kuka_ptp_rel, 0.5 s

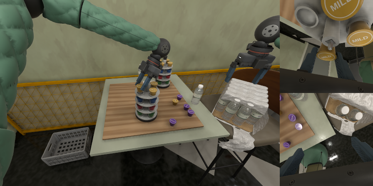R joints 101 67 -83 114 -80 104 -132, 669 -400 301, 0 0 -100, 0 -100 0, 110. L joints 124 22 -122 106 128 -99 18, 636 76 251, -36 43 -83, -77 -64 0, 41. Torso joints 540. Base. Camera 149 8 565, 80 11 -59, 14 -99 0

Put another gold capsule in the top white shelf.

L: PTP_REL {A1 -1.23, A2 -0.14, A3 -0.30, A4 0.26, A5 -1.24, A6 0.83, A7 0.08}
L: GRIP(37.6)
